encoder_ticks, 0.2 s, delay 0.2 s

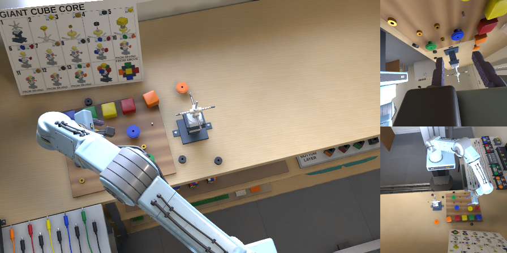R joints -39 60 -4 70 -51 85 -62, 582 281 136, 4 -56 -83, 100 -2 7, 50. Torso joints 553. Base. Camera 82 234 1336, 36 -16 -92, -28 -96 6
1604,2733,2006,2843,1464,3015,1344,50,553,0,0,2048

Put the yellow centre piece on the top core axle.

1592,2858,1999,2696,1401,3030,1198,50,553,0,0,2048
